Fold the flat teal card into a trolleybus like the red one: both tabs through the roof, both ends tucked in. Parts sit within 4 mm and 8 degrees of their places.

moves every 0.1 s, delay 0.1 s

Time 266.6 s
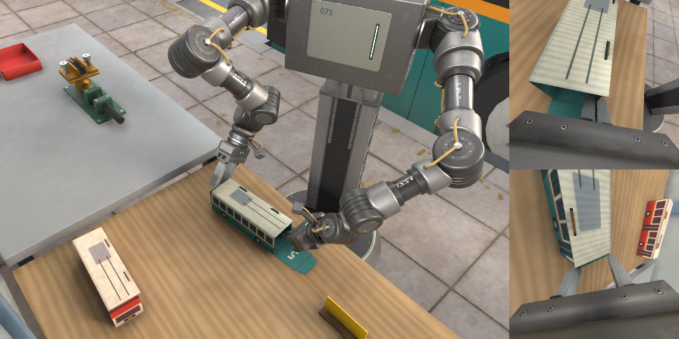C544 R477719462457576452460436434050e469622479 L524734430448570548568500573001e613653417

Re506497495
hold
R502500497500500500500
hold
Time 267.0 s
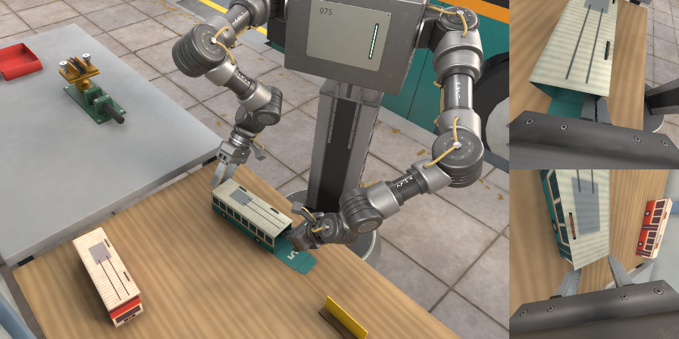C544 R477719462456576453461436434050e471621478 L524734430448570548568500573001e613653417

hold
R496496503498500497500e495490502 L499500501
R491491507498500495488e487481507 L499498501
R489484508503502493500e467471522
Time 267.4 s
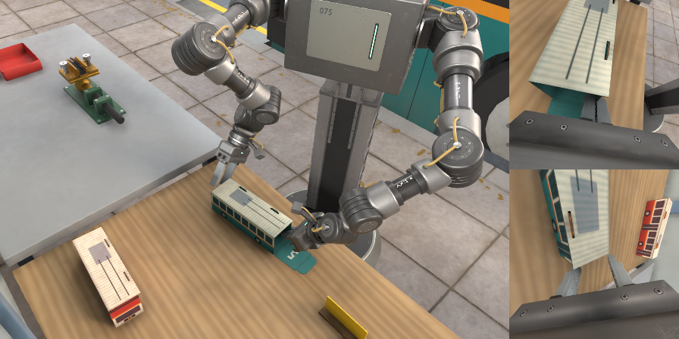C544 R476717463458577452459437435050e469617479 L524734430448570548568500573001e613653417

R493482507509504489478e453467535 L499497501500500500523
R499483502511504486500e450474541
R504487498510503484493e455487541 L501498499500500500528
R508492493507501483500e460499539 L502498498
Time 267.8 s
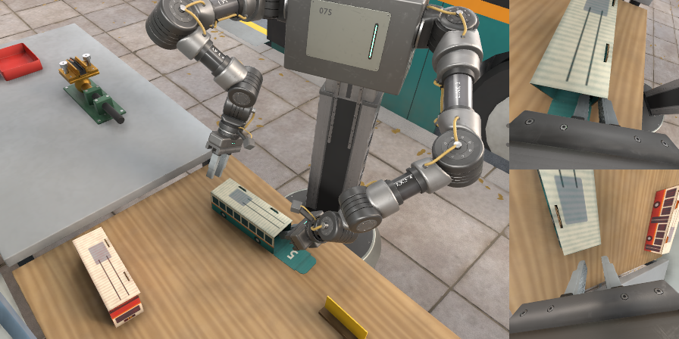C544 R475711464470589465446454430021e450607493 L524733430448571548568500573030e613652417

R512496489503500481494 L504495495
R514499487501499480500 L510484487499500500500
R515501487501499480494 L516476480498500499505
R516501486501500481500 L514479477493499497500
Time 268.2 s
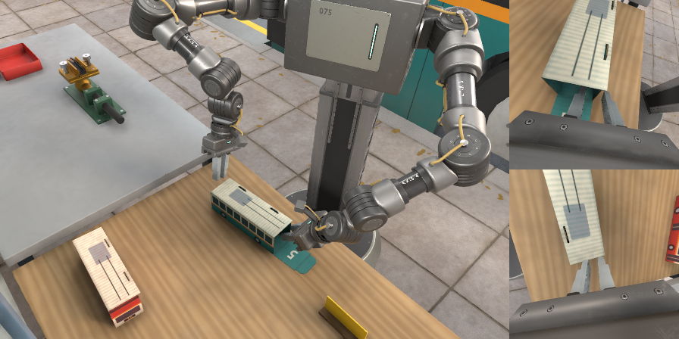C544 R480710459496595469436473428009e438611506 L528727425448572547568501574035e617647415

R517501485501500481500 L508489480488499495504
R516501485501499480500 L503495482484498494500
R515502486501499481492 L501496482484498494505
R518509483500500485500 L500495481484498493500
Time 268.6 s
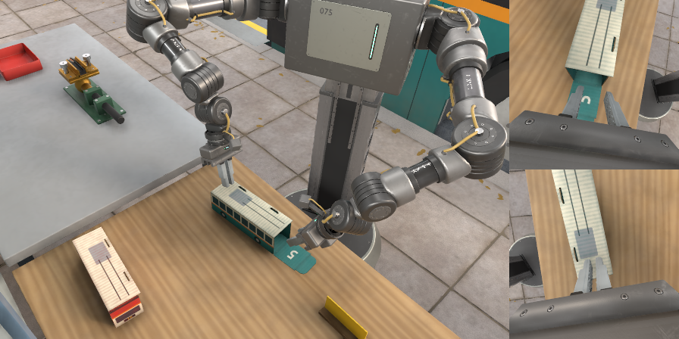C544 R487710453522593471432493427000e433617512 L530724417453583530566510574044e618640413

R521517481500500490500e506519488 L500495480484499493504
R515520487500500495500e508515487 L501496479484498493500
R506516494500500498500e504510494 L502496480484498494500
R501509500e501507498 L501496485487499495500
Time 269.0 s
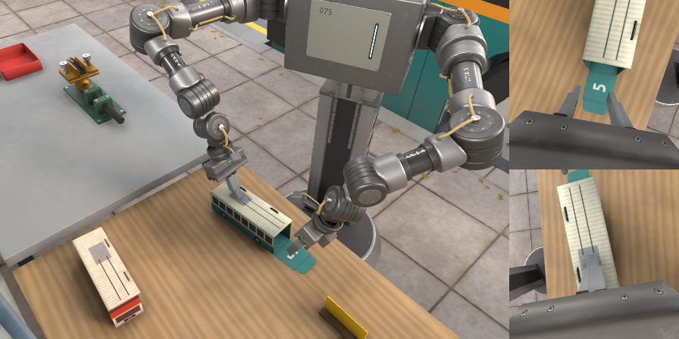C544 R493716447531591471432500427000e436623509 L531722409461592509566520572048e613632413

Re500507500 L500496489490499496500
L499498493
L499500496498500499503
hold
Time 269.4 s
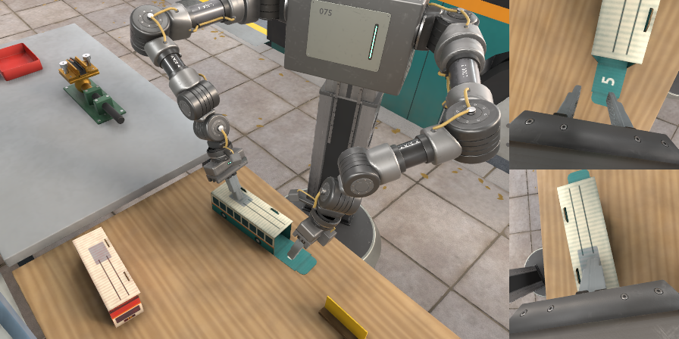C544 R493716447531590470432499427000e436624509 L531721406465594501566524571048e611630413

hold
hold
hold
R499507502 L505503495497499499500
L511507490494498497500
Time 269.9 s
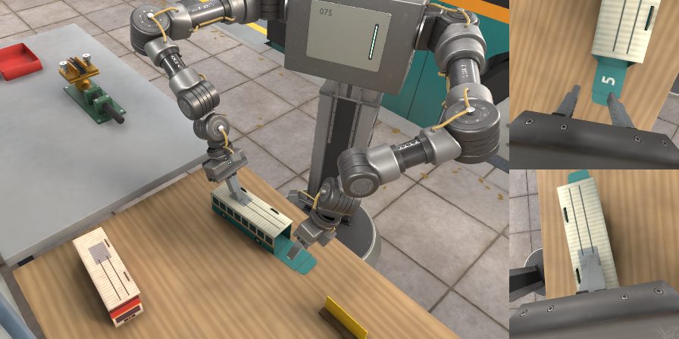C544 R493716447531590470432499427000e436624509 L532721405465594499566525571051e611630413

L518511484490496495500e503497500
R499508502 L521514481487496494500e500499500
L519521483486496494500e498506501
L513527488488496495500e492515503
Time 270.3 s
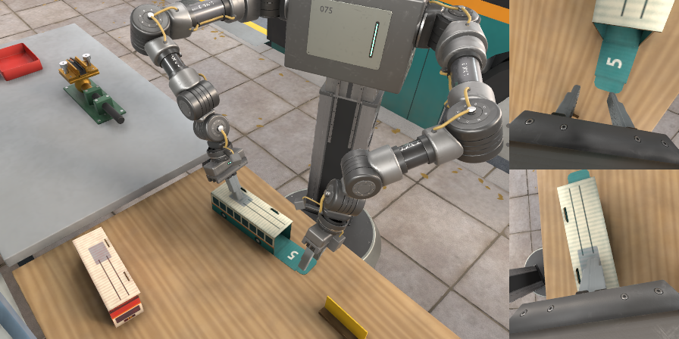C544 R493716447531590470432499427000e436624509 L540727399473595482565532569051e612631413

L505521493493497497500e492512503
L499514498
L497506502
L496502503
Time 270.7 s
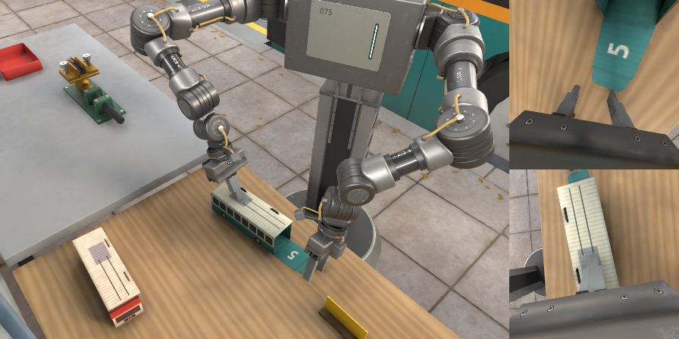C544 R493716447531590470432499427000e436624509 L541733397477594475564534569051e609635414

L495502504
L494501504
L495497503
L497494501
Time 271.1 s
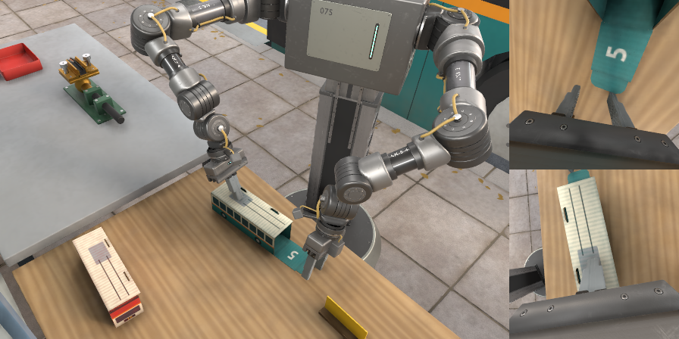C544 R493716447531590470432499427000e436624509 L540733398477594475564534569051e608635414

L499494499
L502498496
L503504496
L501507498
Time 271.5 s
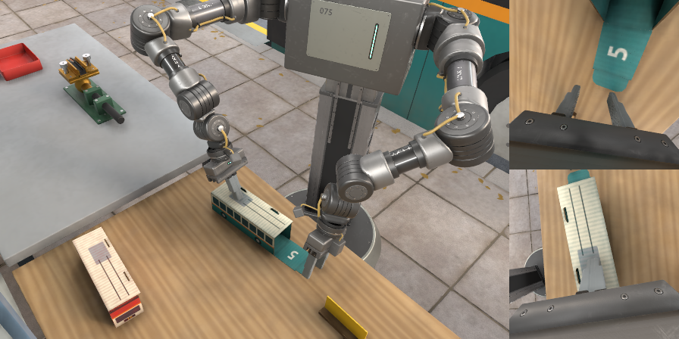C544 R493716447531590470432499427000e436624509 L541732397476594475564534569051e609634414

L498506501
L495502503
L494498504
L495495503
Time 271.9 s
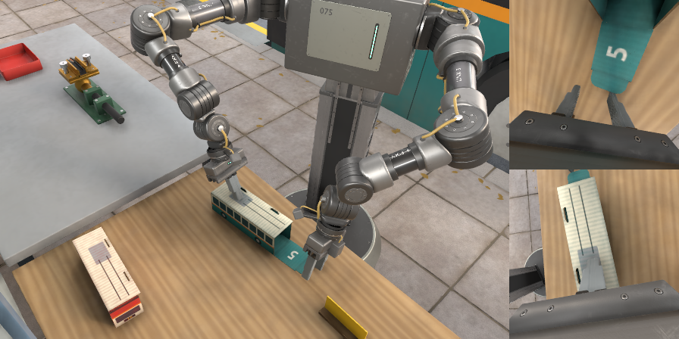C544 R493716447531590470432499427000e436624509 L540733398477594475564534569051e608635414

L494491504500500501500
L493489506499500502500
L491487509497500504500
L490487511495500506500
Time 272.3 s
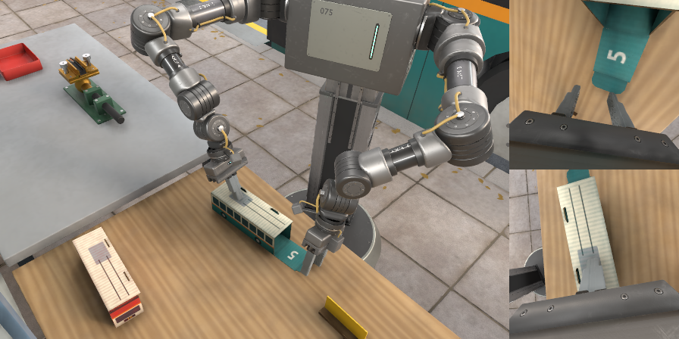C544 R493716447531590470432499427000e436624509 L539728400475593472563538568051e609633414

L488493513493500508500
L489500514493500509500e504507500
L496505506493500508500e508508499
L504509498493500507500e515511498
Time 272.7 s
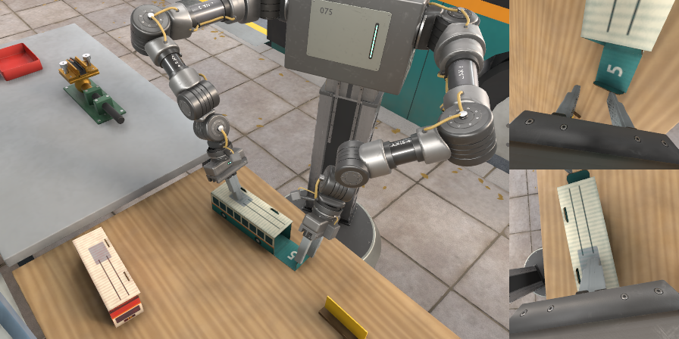C544 R493716447531590470432499427000e436624509 L535725404465586462558552563051e610633413

L507513496493500507500e516515499
L502512501493500507500
L500510504494500505500
L499504504496500504500
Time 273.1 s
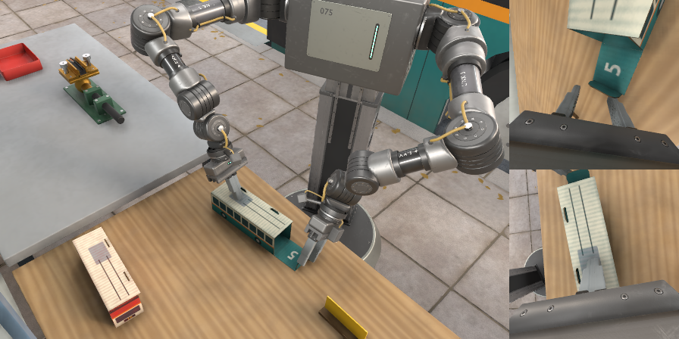C544 R493716447531590470432499427000e435624509 L537730404458578454553562557051e615639413

L499497502
L498491503
L496485505
L494483508501501500500
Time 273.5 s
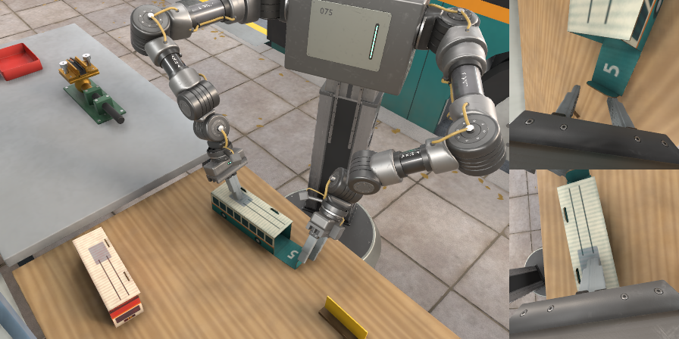C544 R493716447531590470432500427000e435624509 L537727405456576452552565556051e616638413

L491481512503505503500
L489481513505509505500
L491488511505508504500
hold
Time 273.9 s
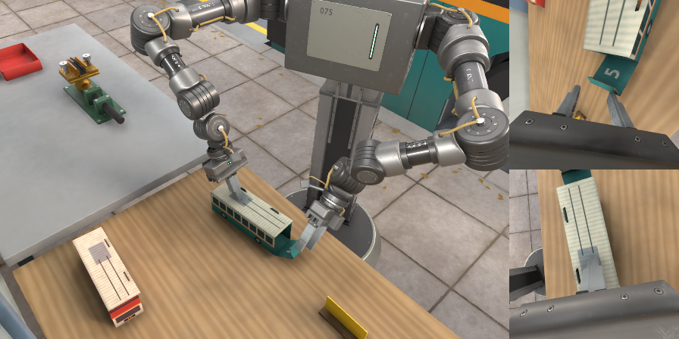C544 R493716447531590470432499427000e435624509 L534719409449576459554565554050e620634412

hold
hold
L505507494499495498500e493499501
L512512487497491496500
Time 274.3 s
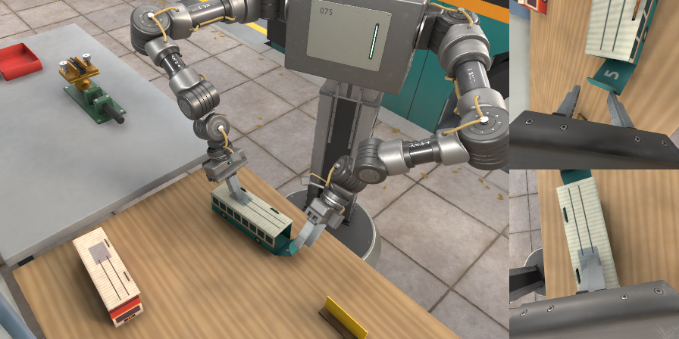C544 R493716447531590470432499427000e436624509 L535720408451576458553565554051e619634412

L512517485498493496500
L508520489
L502520493
L498517499
